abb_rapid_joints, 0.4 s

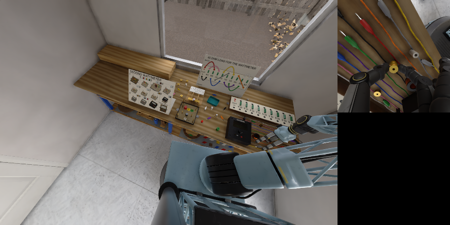R joints 73 51 22 107 -34 32 -155, 410 -514 793, -3 4 -100, -60 80 5, 19, tips 0 -23 176, 30 117 163, 0 20 178, -30 118 163. Torso joints 529. Base. Camera 5 216 1663, 48 10 -87, 20 -98 0
MoveAbsJ [73.1,50.9,22.4,106.7,-33.9,32.2,-155.0], vmax, fine, tool0;
g_MoveTo 19.1;
Set_thumb [0.0,-22.7,175.8];
Set_index [30.3,117.4,163.0];
Set_middle [0.0,19.7,177.9];
Set_ring [-30.3,117.7,162.7];
Set_torso [528.7];
Set_base [0.0,0.0,0.0];

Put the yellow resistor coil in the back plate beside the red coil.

MoveAbsJ [73.4,49.8,23.0,107.1,-33.4,33.0,-155.2], vmax, fine, tool0;
g_MoveTo 4.6;
Set_thumb [0.0,-17.8,174.5];
Set_index [30.3,104.5,171.6];
Set_middle [0.0,11.9,176.0];
Set_ring [-30.3,104.8,171.4];
